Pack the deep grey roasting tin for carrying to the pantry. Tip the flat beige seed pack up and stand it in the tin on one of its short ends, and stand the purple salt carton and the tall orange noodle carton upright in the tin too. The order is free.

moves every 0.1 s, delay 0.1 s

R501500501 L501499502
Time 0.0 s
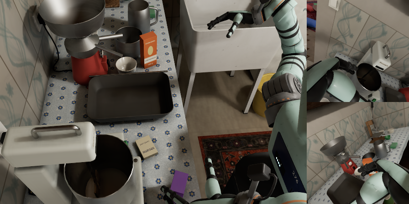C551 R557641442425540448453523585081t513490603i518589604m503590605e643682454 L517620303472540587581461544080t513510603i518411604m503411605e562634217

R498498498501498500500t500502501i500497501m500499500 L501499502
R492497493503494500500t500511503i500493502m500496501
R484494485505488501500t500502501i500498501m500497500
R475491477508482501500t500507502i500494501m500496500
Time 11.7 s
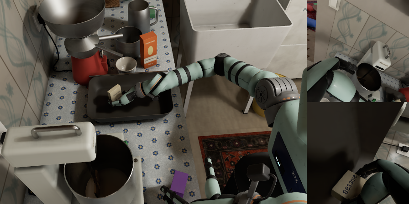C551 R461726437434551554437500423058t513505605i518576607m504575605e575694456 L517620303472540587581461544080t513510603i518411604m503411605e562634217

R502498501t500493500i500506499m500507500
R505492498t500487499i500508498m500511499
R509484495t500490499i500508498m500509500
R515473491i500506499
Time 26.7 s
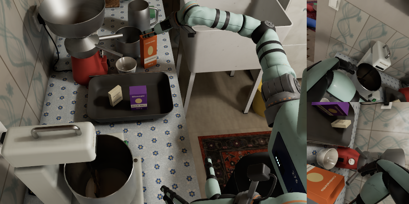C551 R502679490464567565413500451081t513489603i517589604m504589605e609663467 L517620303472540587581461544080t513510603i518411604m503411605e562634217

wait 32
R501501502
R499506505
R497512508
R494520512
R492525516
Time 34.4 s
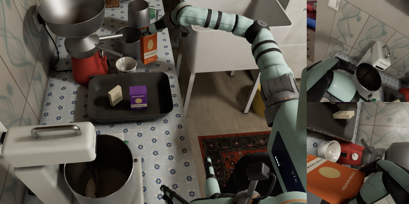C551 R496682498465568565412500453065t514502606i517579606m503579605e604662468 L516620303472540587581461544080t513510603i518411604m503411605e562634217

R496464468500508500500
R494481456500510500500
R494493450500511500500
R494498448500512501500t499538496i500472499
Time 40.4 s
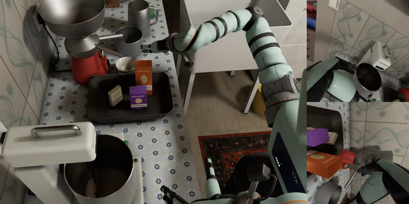C551 R504669451493568573400500490081t513489603i518589604m503590605e592645464 L517620303472540587581461544080t513510603i518411604m503411605e562634217

hold
hold
hold
hold
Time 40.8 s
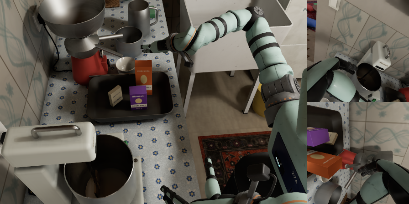C551 R504669451493568573400500490081t513489603i518589604m503590605e592645464 L517620303472540587581461544080t513510603i518411604m503411605e562634217

done
